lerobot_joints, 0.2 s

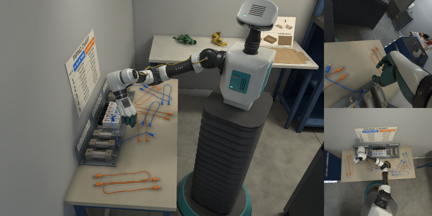R joints 25 58 104 90 -98 -45, 434 -390 1063, 0 -7 -100, 39 92 -7, 14, tips 15 26 124, 15 66 126, 6 44 74, -10 40 66, -21 39 60. Torso joints 399. Base. Camera 1125 213 1864, -67 -41 -61, -53 85 2
{"j1.pos": 25.1, "j2.pos": 57.8, "j3.pos": 104.1, "j4.pos": 89.5, "j5.pos": -97.9, "j6.pos": -45.1, "grip.pos": 14, "thumb_x.pos": 14.8, "thumb_y.pos": 26.3, "thumb_z.pos": 124.2, "index_x.pos": 15.1, "index_y.pos": 66.3, "index_z.pos": 125.5, "middle_x.pos": 6.1, "middle_y.pos": 43.5, "middle_z.pos": 73.9, "ring_x.pos": -10.1, "ring_y.pos": 40.3, "ring_z.pos": 66.2, "little_x.pos": -21.4, "little_y.pos": 39.0, "little_z.pos": 59.9, "t1.pos": 399.3, "forward.pos": 0.0, "left.pos": 0.0, "turn_left.pos": 0.0}

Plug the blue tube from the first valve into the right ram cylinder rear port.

{"j1.pos": 24.6, "j2.pos": 58.6, "j3.pos": 104.0, "j4.pos": 90.2, "j5.pos": -97.2, "j6.pos": -45.3, "grip.pos": 14, "thumb_x.pos": 14.8, "thumb_y.pos": 27.0, "thumb_z.pos": 124.3, "index_x.pos": 15.3, "index_y.pos": 66.3, "index_z.pos": 125.5, "middle_x.pos": 6.1, "middle_y.pos": 43.4, "middle_z.pos": 73.9, "ring_x.pos": -9.5, "ring_y.pos": 39.8, "ring_z.pos": 65.8, "little_x.pos": -21.2, "little_y.pos": 39.0, "little_z.pos": 60.0, "t1.pos": 399.3, "forward.pos": -11.6, "left.pos": -13.2, "turn_left.pos": 1.5}
